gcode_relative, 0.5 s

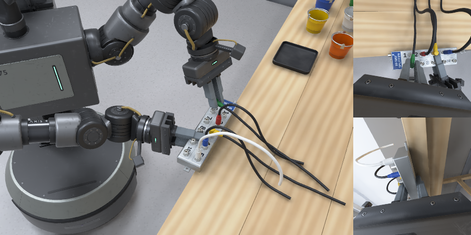R 494 396 811, 52 86 -1, -1 0 -100, 22. L 428 452 869, 33 17 -93, 48 -88 1, 12. Camera 966 197 1497, -62 18 -76, 28 96 0

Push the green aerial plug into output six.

T1 G91 G1 X0.1 Y0.0 Z2.0 A0.3 B-0.3 C0.0 S0.3
T2 G91 G1 X-1.8 Y-2.3 Z-5.9 A0.2 B0.2 C-0.4 S0.0
